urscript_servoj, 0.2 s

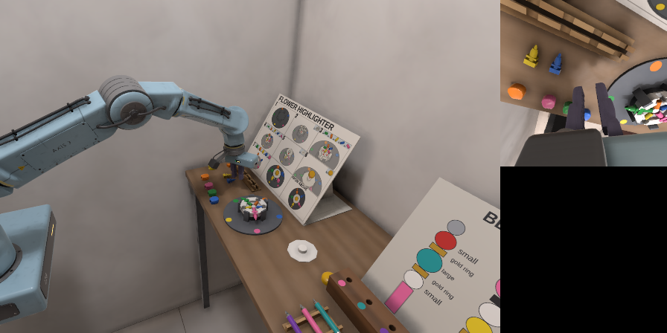R joints -4 62 14 57 -33 69 -37, 738 120 59, 6 0 -100, 59 -81 3, 16. Torso joints 501. Base. Camera 403 -667 596, 38 77 -51, 90 -43 3
servoj([-0.0758, 1.0830, 0.2363, 0.9993, -0.5834, 1.2059, -0.6512])
rq_move(199)
set_torso([0.501])
set_base([0.000, 0.000, 0.0000])

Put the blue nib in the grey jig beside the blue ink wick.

servoj([-0.1625, 1.1257, 0.1483, 0.9182, -0.5110, 1.2163, -0.2733])
